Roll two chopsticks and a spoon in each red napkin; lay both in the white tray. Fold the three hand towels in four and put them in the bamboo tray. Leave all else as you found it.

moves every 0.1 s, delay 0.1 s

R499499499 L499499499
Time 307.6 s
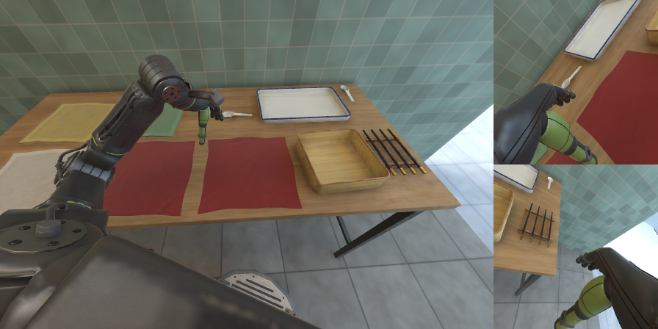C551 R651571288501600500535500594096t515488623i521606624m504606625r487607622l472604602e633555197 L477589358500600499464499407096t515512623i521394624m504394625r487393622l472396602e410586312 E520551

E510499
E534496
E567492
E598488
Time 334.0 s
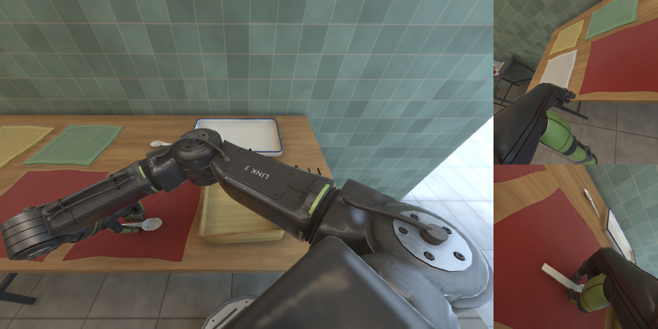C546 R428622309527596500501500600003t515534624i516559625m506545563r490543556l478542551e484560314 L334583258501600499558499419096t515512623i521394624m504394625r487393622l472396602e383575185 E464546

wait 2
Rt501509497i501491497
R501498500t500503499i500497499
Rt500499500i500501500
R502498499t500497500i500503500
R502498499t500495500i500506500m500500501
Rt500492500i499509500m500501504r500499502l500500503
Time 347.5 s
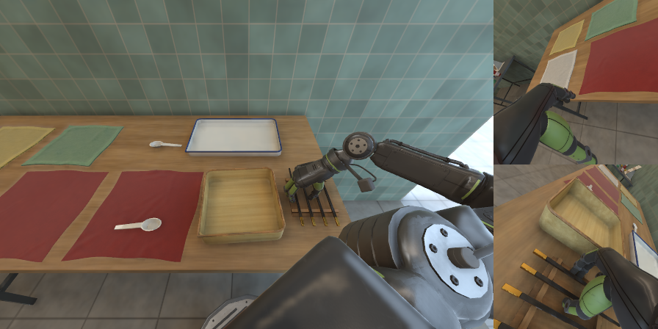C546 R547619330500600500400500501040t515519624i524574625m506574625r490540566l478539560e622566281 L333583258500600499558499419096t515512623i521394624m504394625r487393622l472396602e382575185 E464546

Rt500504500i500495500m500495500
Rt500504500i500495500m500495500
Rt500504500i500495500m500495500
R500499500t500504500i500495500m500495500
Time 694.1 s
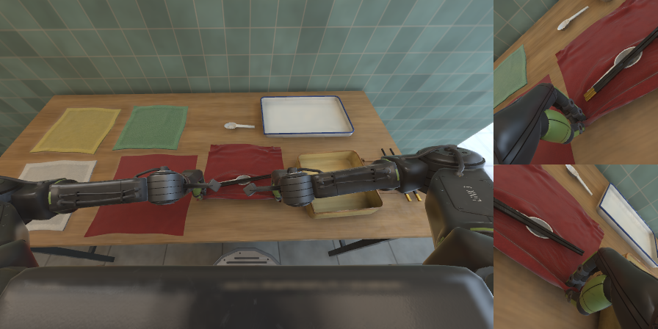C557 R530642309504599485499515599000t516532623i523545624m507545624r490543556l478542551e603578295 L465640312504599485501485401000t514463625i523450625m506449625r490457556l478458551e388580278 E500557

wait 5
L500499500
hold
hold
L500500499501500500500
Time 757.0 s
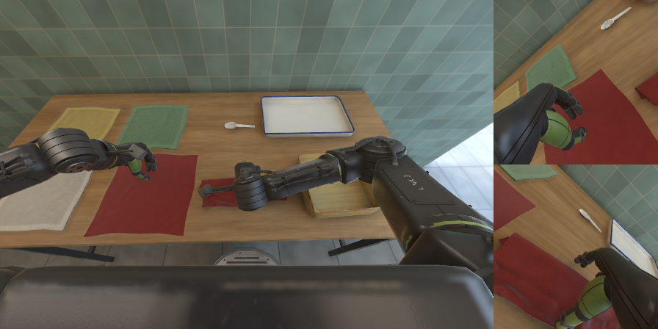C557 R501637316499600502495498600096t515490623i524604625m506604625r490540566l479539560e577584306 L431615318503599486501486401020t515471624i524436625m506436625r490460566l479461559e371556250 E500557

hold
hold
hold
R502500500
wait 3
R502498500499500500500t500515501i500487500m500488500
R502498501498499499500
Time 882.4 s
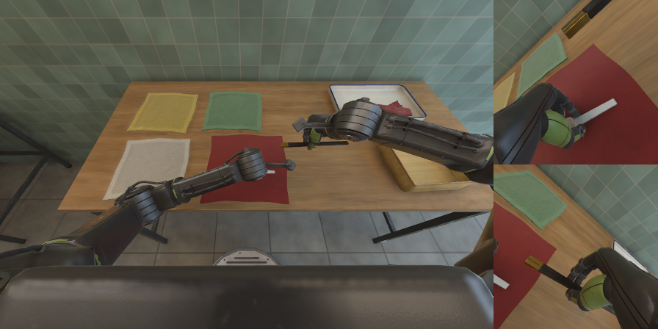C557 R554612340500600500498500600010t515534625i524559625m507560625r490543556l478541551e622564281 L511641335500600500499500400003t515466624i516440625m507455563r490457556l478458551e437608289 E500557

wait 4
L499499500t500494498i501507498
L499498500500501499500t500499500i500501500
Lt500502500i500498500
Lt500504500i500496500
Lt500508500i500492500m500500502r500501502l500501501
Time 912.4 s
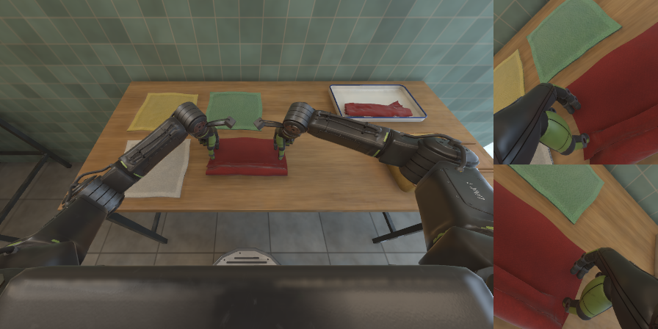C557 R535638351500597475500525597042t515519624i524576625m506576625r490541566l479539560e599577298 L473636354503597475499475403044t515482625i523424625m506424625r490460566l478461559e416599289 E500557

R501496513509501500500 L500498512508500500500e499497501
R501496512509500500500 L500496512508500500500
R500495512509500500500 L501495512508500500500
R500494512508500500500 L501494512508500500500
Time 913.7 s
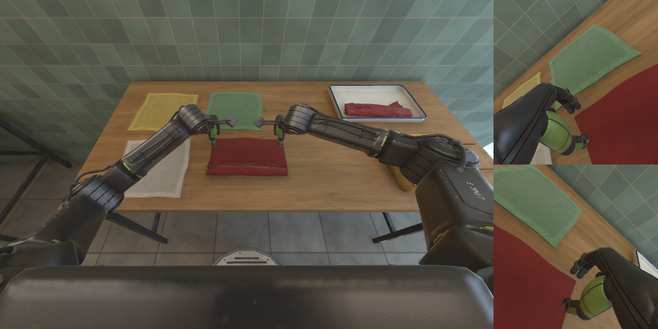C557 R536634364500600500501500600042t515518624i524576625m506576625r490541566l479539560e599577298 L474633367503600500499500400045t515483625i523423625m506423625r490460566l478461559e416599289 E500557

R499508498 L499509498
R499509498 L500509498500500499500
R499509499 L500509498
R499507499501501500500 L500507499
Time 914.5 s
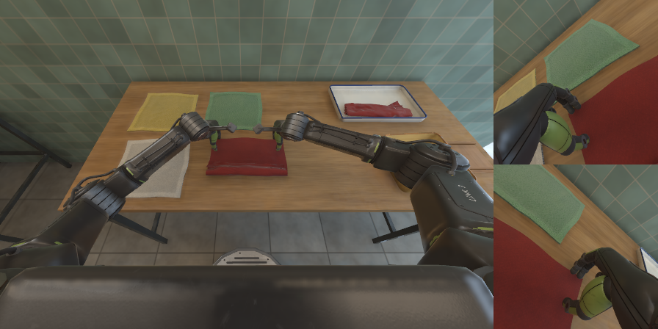C557 R535640364500600501502499600042t515518624i524576625m506576625r490541566l479539560e598580298 L474639367504600500499500400045t515483625i523423625m506423625r490460566l478461559e416601288 E500557

R501501498 L499501499
R501503498499499499500 L499504499
R500504499 L500505499501500501500
R499503500 L501504499
hold
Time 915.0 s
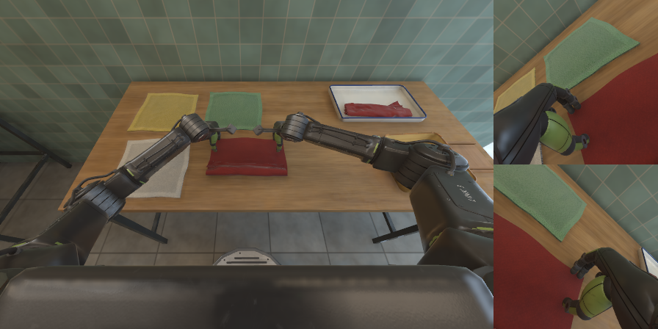C557 R535642364501600500501500600042t515518624i524576625m506576625r490541566l479539560e598580298 L474640367503600500499500400045t515483625i523423625m506423625r490460566l478461559e416601287 E500557

L500499499
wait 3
R501500499 L499500499
R501501499 L500501499
R500502499 L500502499
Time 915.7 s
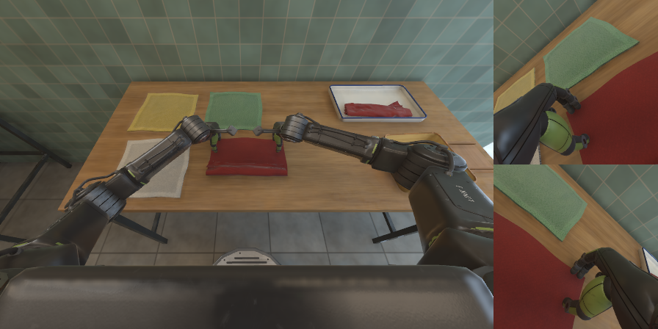C557 R536643364501600500501500600042t515518624i524576625m506576625r490541566l479539560e598581298 L474641367503600501499501400045t515483625i523423625m506423625r490460566l478461559e416602287 E500557

R499502499
R500502499
R500502499 L500503499t501500500
R500503499
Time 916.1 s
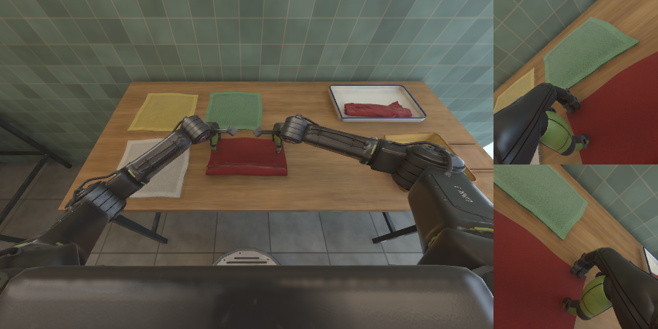C557 R535644364501600500501500600042t515518624i524576625m506576625r490541566l479539560e597581298 L474641367503600501499501400045t515483624i523423625m506424625r490460566l478461559e416602287 E500557

hold
Rt501500500 L500502499
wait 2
Rt501504500i500496500m500495500 L500502498t501495500i500505500m500505500
R500503497
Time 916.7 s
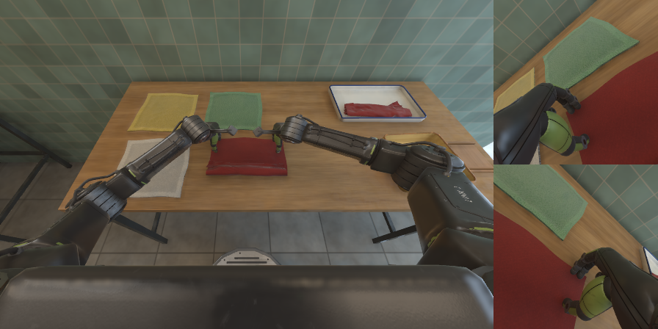C557 R536644365500600500501500600043t514518624i524575625m506575625r490541566l479539560e597581298 L474641367503600501499501400045t514483624i523423625m506424625r490460566l478461559e417602288 E500557

Ri500496500m500495500 L499503497i500504500m500505500
R500502496t501504500i500496500m500495500 L499503497t500495500i500504500m500505500
Ri500496500m500495500 L499502497i500504500m500505500
R500503497t500504500i500496500m500495500 L500502497t500501500i500504500m500505500
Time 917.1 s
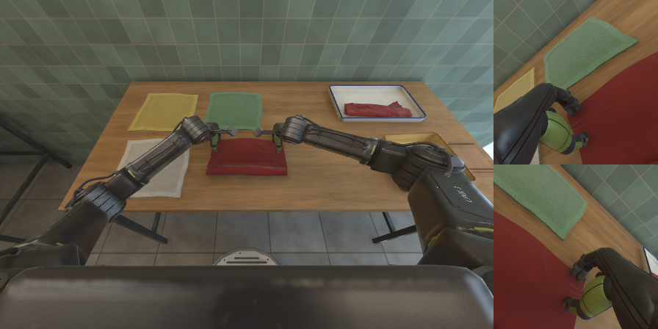C557 R535644364500600500501500600033t515521624i524570625m506568625r490541566l479539560e597582298 L474641367503600501499501400034t515479624i523430625m506431625r490460566l478461559e416602287 E500557

R501503497t500504500i500496500m500495500 Li500504500m500505500
R501503496i500496500m500495500 L500502497i500504500m500505500
Rt501504500i500496500m500495500 Li500504500m500505500
R501502496t501505500i500496500m500495500 L499503496i500504500m500505500
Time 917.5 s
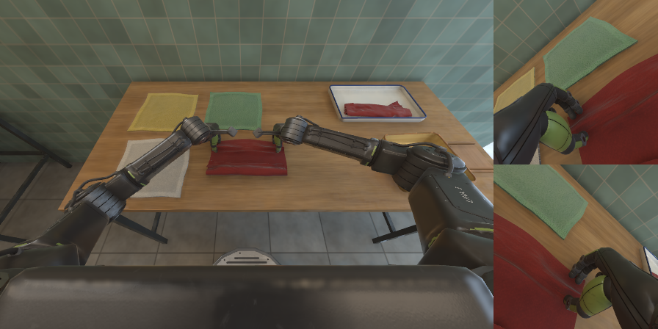C557 R535644363500600500501500600026t514523624i524566625m506563625r490541566l479539560e598582297 L474641366503600501499501400028t515478624i523434625m506436625r490460566l478461559e416602287 E500557

Ri500496500m500495500 Li500504500m500505500
R501503497t500505500i500496500m500495500 L500503496i500505500m500504500
R500503497t500505500i500496500m500495500 L500503496i500505500m500504500
R500503496t500506500i500495500m500495500 L500503496i500505500m500504500
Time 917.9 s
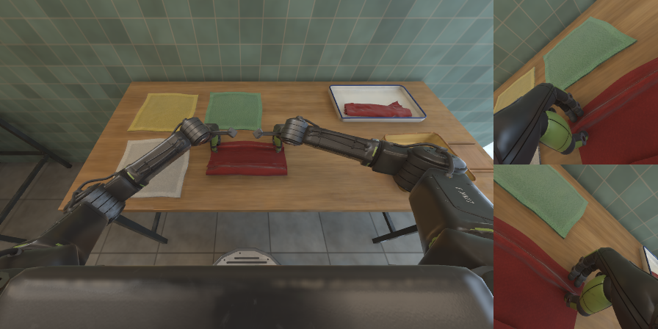C557 R535644363500600500501500600016t515527624i524561625m506556626r490541566l479539560e598582297 L474641365503600501499501400021t515478624i523441625m506443625r490460566l478461559e416602286 E500557

Rt500506500i500495500m500495500 L500503496i500505500m500504500
R501502497t501506500i500495500m500495500 Li500505500m500504500
Rt501507500i500495500m500495500 L499503496i500505500m500504501
R501503497t501507500i500495500 Li500505500m500504501
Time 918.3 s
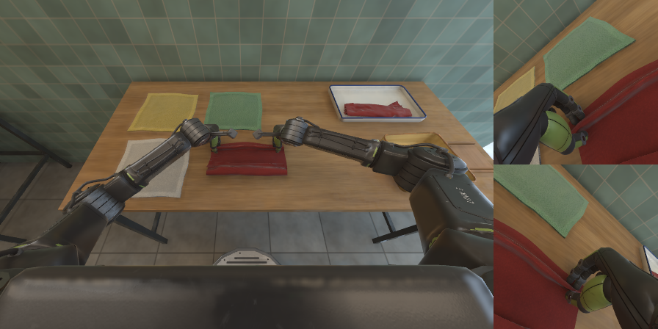C557 R535644362500600500501500600005t515532625i524555625m506549626r490541566l479539560e599582297 L474641365503600501499501400015t515478624i524447626m506448625r490460566l478461559e415602286 E500557

Rt500508500i500495500 L500503496i500505499m500504500
R501503497t500509499i500495499 L500503496t500493499i500502499m500501499
R501502497t500510499i500495499 L500503496t501485498i499504498m500503498r500500498l501500498
R501503497i499499500 L499503497t502480496i498506498m499505497r500500497
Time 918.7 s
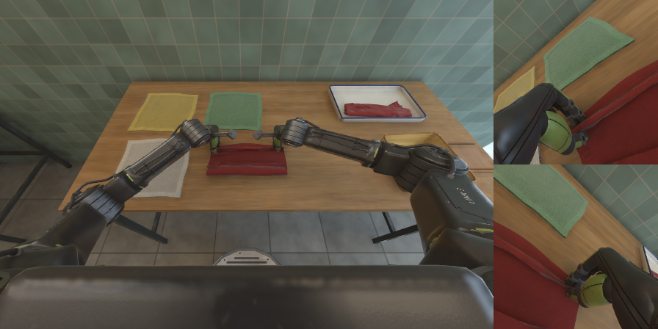C557 R535643361500600500501500600000t515536626i524549625m506549627r490541566l479539560e599582297 L474642364503600501499501400010t515478624i524452625m506453624r490460566l478461559e415603286 E500557

R501503497t501512496i498496499m499494497r500500499l500500499 L499503498t502483496i498506498m499506497r500500497l501500497
Rt502520493i497492497m499490495r500500497l500500497 L499502498t501487496i498507497m499507497r500500497
Rt502523491i497490496m499488494 Lt501488497r500500497l500500498
Rm499489494r500500497l501500497 Lt501487497r500500497l500500498
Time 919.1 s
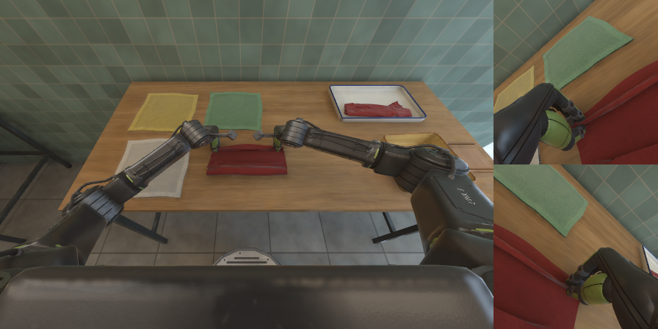C557 R535643361500600500501500600000t515538626i524548625m506549627r490541565l479539558e599582297 L474642363503600501499501400000t516467623i523454624m506455623r490460563l479461556e415603285 E500557

Rr500500497 Li497507497r500500497l500499498
Rl501501498 Lt501487496r500500497l500499498
Rr500500497l500500498 Lt501487496r500499497l500499498
Rl500500498 L499503499l500499498
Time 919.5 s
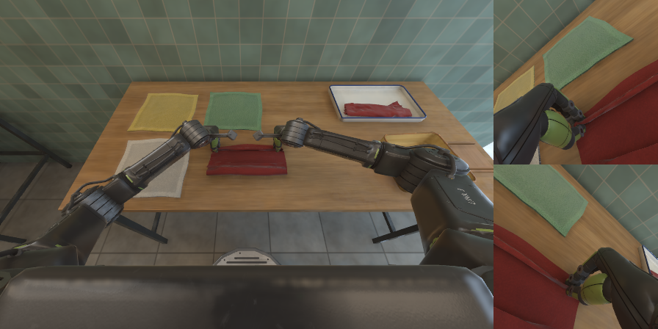C557 R535643361501600500501500600000t515538626i524548625m508549627r490540561l479540555e599582297 L474642363503600501499501400000t516466623i523453625m505456624r490460559l479460554e415603285 E500557

Rr500501497l500500498 Ll500499498
R500501498l500501498 L499501498r500499499
R500498497r500501498 L499499497l500499499
R500495495l500501499 L499495496r499499499
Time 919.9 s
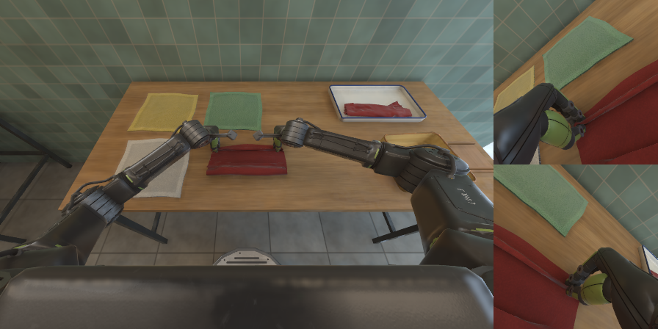C557 R535643361501600500501500600000t515538626i524548625m508549627r490541558l479540552e599582297 L474642363503600501499501400000t516466623i523453625m505456624r490459557l478459551e415603285 E500557

R501491494r499501499l500501499 L499491495r499499499
R501489494 L500489494r499498499
R501489494r500501499 L500489494
R500492495r500501499 L500492495
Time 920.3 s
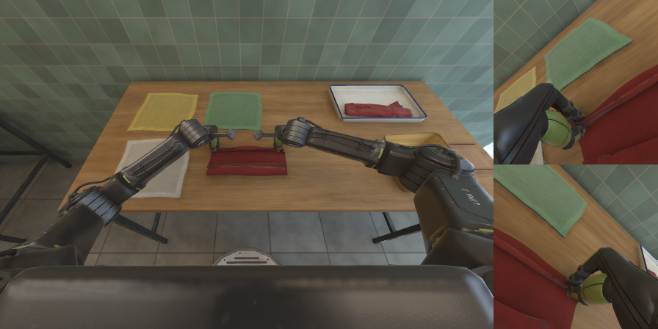C557 R536640358501600500501500600000t515538626i524548625m508549627r490542557l478541551e601581295 L474639361503600501499501400000t516466623i523453625m505456624r490458556l478458551e414602284 E500557

hold
hold
R500499499
hold
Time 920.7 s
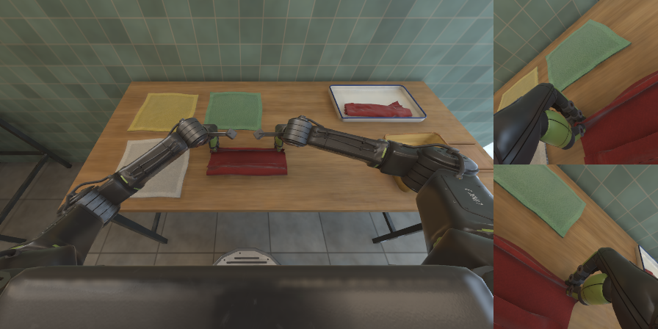C557 R536639357501600500501500600000t515538626i524548625m508549627r490543556l478541551e601580295 L474637360503600501499501400000t516466623i523453625m505456624r489457556l478458551e413602284 E500557

R500498498 L500497498
R500496496 L500495496
R500494495 L499494495
R500493495 L500494495499500499500
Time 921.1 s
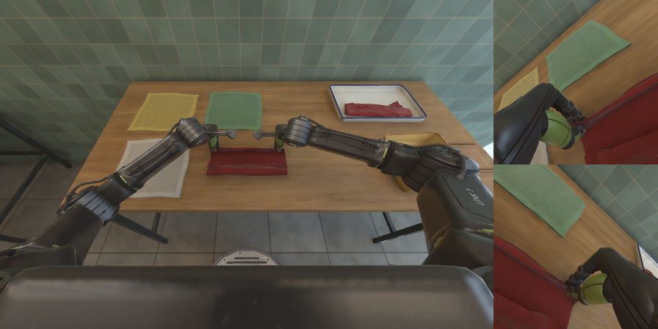C557 R535638356501600500501500600000t515538626i524548625m508549627r490543556l478541551e601580295 L474636359503600501499501400000t516466623i523453625m505456624r489457556l478458551e413602284 E500557

R500493494500501501500 L500493494
R500494494 L500493494
R500494493 L500494493
R499494493 L500494493
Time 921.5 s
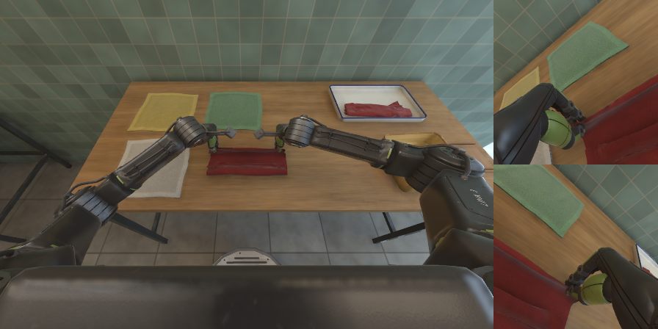C557 R535635354500600500502500600000t515538626i524548625m508549627r490543556l478541551e603580295 L474634357504600500499500400000t516466623i523453625m505456624r489457556l478458551e412602284 E500557

R500494493 L500494493
R500495492 L500495492
R500495491 L500495491
R500495491 L500495491
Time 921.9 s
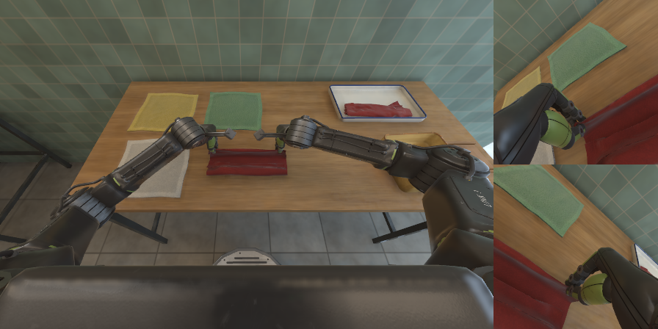C557 R535633351500600500502500600000t515538626i524548625m508549627r490543556l478541551e604579294 L474632354504600500499500400000t516466623i523453625m505456624r489457556l478458551e411602283 E500557

R500495491 L500495491
R500496490 L500495491
R500496490 L500496490
R500497490 L500497489
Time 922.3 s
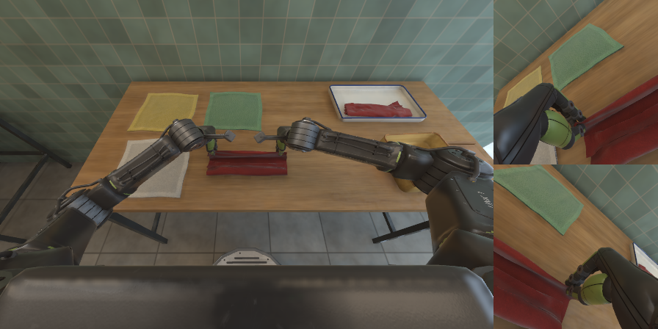C557 R535632348500600500502500600000t515538626i524548625m508549627r490543556l478541551e605579293 L474630350504600500499500400000t516466623i523453625m505456624r489457556l478458551e410602282 E500557

R500498490 L500498490
R500499490e503498499 L500498490
R500499490 L500499489
R500499489 L500500489
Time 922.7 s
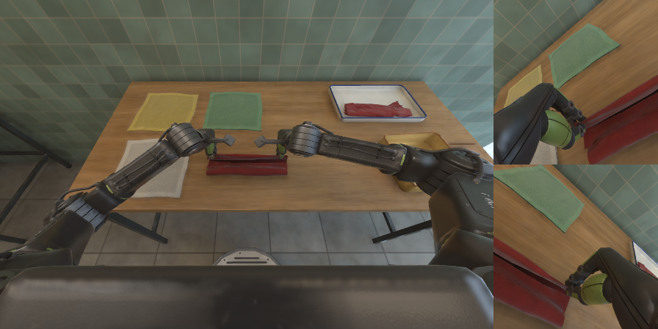C557 R535631344500600499502501600000t515538626i524548625m508549627r490543556l478541551e606579292 L474629346504600500499500400000t516466623i523453625m505456624r489457556l478458551e409602280 E500557

R500500489 L500499489
R500500489 L500499490
R500500489 L500500490
R500500490 L500500489e495499497
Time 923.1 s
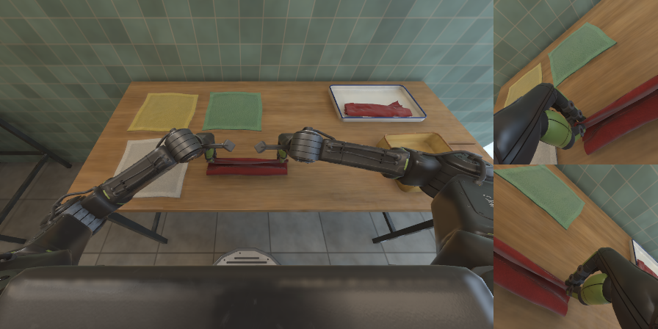C557 R535631339500600499502501600000t515538626i524548625m508549627r490543556l478541551e607579291 L474630342504600500499500400000t516466623i523453625m505456624r489457556l478458551e407603278 E500557

R500500490 L500500489
R500501490 L500500491
R500502491 L500502491
R500503491 L500502491
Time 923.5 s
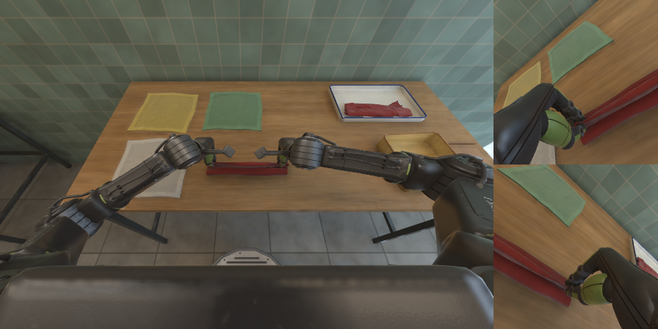C557 R535632335500600499502501600000t515538626i524548625m508549627r490543556l478541551e608580290 L474631337504600500499500400000t516466623i523453625m505456624r489457556l478458551e406603276 E500557

R500503491501500500500 L500503490
R500503491 L500503490
R500503491 L500503491
R499503492 L500503492
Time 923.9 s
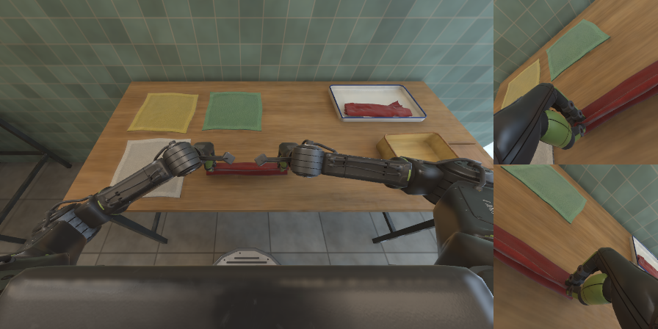C557 R535634332500600500502500600000t515538626i524548625m508549627r490543556l478541551e609581289 L474632334504600500499500400000t516466623i523453625m505456624r489457556l478458551e405604274 E500557

R499503492 L500504492
R500503493 L500503493
R500504493 L500503493
R500504493 L500503493
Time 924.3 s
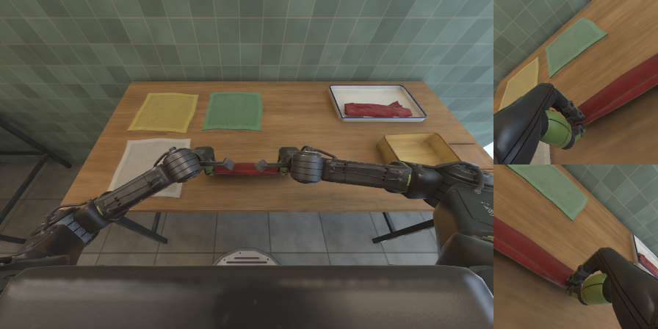C557 R535636328500600500502500600000t515538626i524548625m508549627r490543556l478541551e609583287 L474634331504600500499500400000t516466623i523453625m505456624r489457556l478458551e404605272 E500557

R500503493 L499503494
R500503494e501499500 L500503494
R500502495 L500502495
R500500498
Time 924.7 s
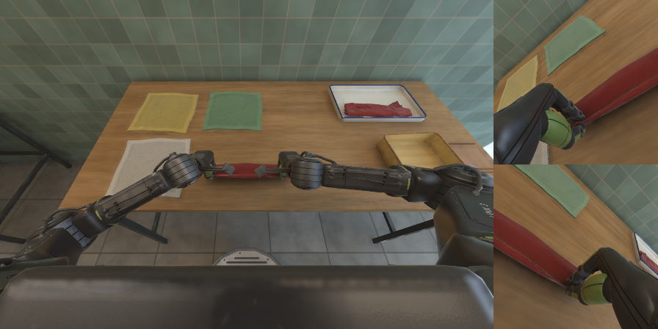C557 R535637326500600500501500600000t515538626i524548625m508549627r490543556l478541551e609584287 L474636329503600500499500400000t516466623i523453625m505456624r489457556l478458551e403605270 E500557

hold
hold
hold
R500501497 L500501497
R500502496 L500502495
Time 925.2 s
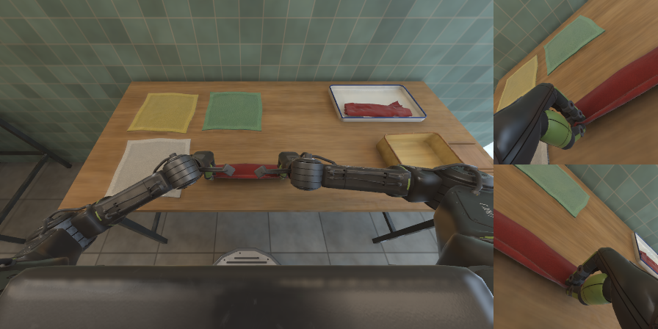C557 R535638326500600500502500600000t515538626i524548625m508549627r490543556l478541551e609583287 L473636329503600500499500400000t516466623i523453625m505456624r489457556l478458551e403605270 E500557

R501503496 L500503495
R501503496500499500500 L500504496
R500503496 L500504496
R500504497 L500503496
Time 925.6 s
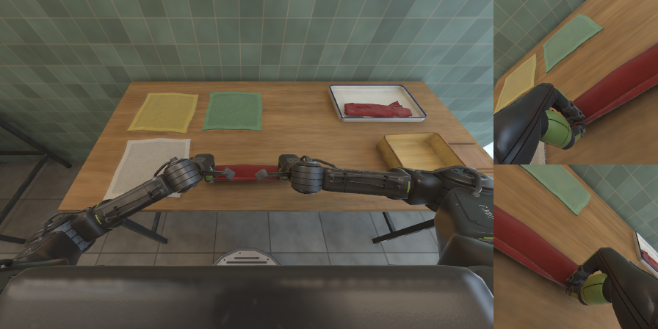C557 R535639324500600500501500600000t515538626i524548625m508549627r490543556l478541551e610584286 L473638327503600500499500400000t516466623i523453625m505456624r489457556l478458551e403606269 E500557

R500504497 L500504497
R500504497 L500504498
L500502498
hold
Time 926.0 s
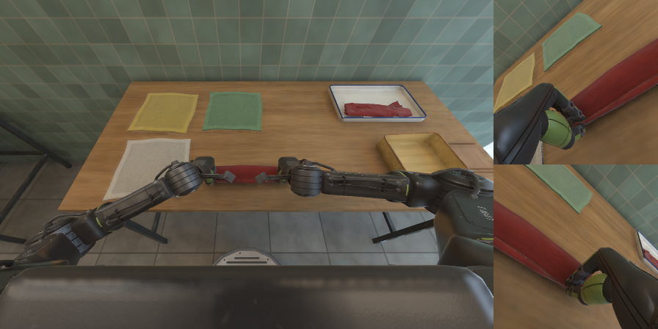C557 R535641323500600500501500600000t515538626i524548625m508549627r490543556l478541551e610585285 L474640326503600500499500400000t516466623i523453625m505456624r489457556l478458551e403607267 E500557

hold
hold
R500499498499501500500t501522492i497492497m497490494 L500499498499500500500m500505497
R500500497498501499500t501513495i499499499m498498496r500499502l500499501 L500499497498500501500t500493498i500500499m501497500r500501502l501501502
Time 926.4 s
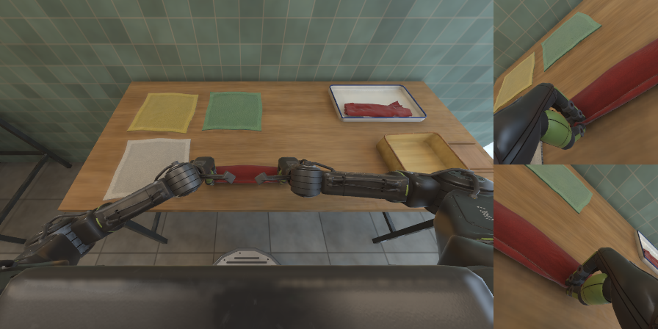C557 R535641323500600500501500600000t515538626i524548625m508549627r490543556l478541551e610585285 L474640326503600500499500400000t516466623i523453625m506456624r489457556l478458551e403607267 E500557

R500500497497500499500t500497498i501512501m500511499r500498506l501499503 L500499497497500501500t500503500i502486502m501484501r501502506l501503504
R500499496497500500500t500487499i500518501m500519500r500497507l501498507 L500500496497500501500t499510501i501484500m500478501r501504507l500502505
R499499496497500500500t500483500i499519499m499519500r500499507 L500500496497500500500t499512502i501482501m499480501r500501507l500501504
R499500496497500500500t500488500i499512499m499511500 L500499496497500500500t499507501i499488500
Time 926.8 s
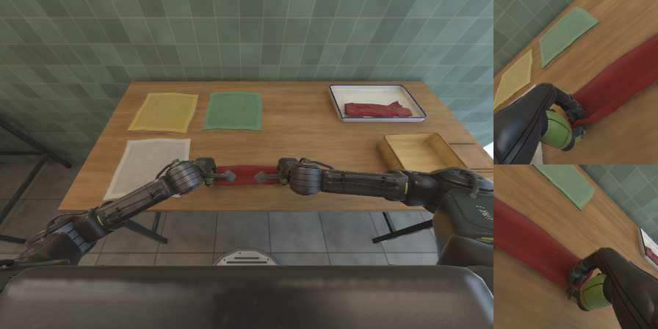C557 R535642322500600495502505600016t515532624i524562626m507563626r490540562l479539556e609585286 L473640324502600495499495400018t515471624i524440625m507437625r490460562l478460555e404607268 E500557

R500499496497500500500t500496500m499503500r500500502l500500502 L499499496497500500500m500496500r500500502l500500502
R500499496497500500500i500501500r500500501l500500502 L500499496497500500500r500500501
R500499496497500500500 L500499496497500500500r500500501l500500502
R500500496497500500500 L500500496497500500500
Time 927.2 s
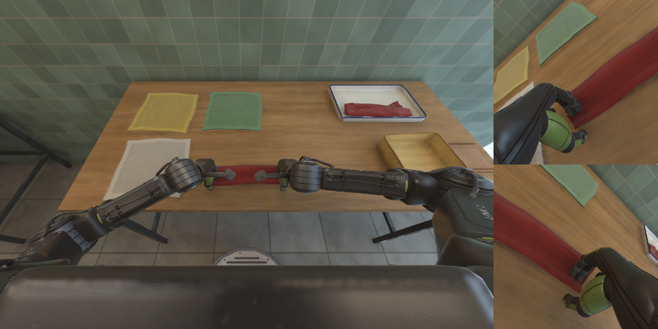C557 R535642321500600491501509600030t515524624i523570625m506570626r490540566l479539559e609585286 L473640323502600491499491400030t515476624i523431626m506430625r490460566l478460558e404607269 E500557

R500500496497500500500 L500500497497500500500l501500501
R500499497497500500500 L500499498497500500500
L500499498
hold
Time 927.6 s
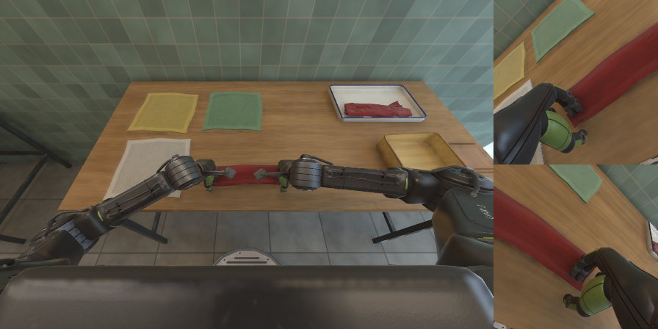C557 R535642319500599486502514599030t515524625i523569625m506570626r490540566l479539560e609585286 L473640322502599486499486401030t515476624i523430626m507430625r490460566l479460559e404607269 E500557

hold
R500499497 L500499497
R500499495499500500500 L500499495499500500500
R500499494498500500500 L500499494498500500500
R500499494498500501500 L500499494498500500500
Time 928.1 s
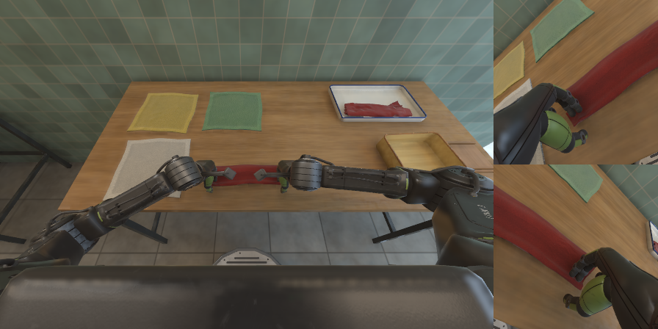C557 R535642318500599485502515599030t515524625i523569625m506570626r490540566l479539560e609585286 L473640321502599485499485401030t515476624i523430626m507430625r490460566l479460559e404607269 E500557

R500499493498500501500 L500499494498500500500
R500499493498500500500 L500499493498500501500
R500499493498500500500 L500498493498500501500
R500499492498500500500 L500498493498500500500
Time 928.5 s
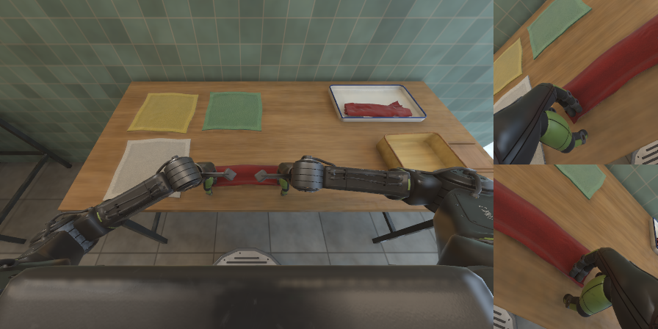C557 R535642316500598482501518598030t515524625i523569625m506570626r490540566l479539560e610585286 L473640318502598482499482402030t515476624i523430626m507430625r490460566l479460559e404607269 E500557

R500499492498500500500 L500499493498500500500
R500499493498500500500 L500499492498500500500e497498500
R500499493498500500500 L500499492
R500499492 L499499492499500500500
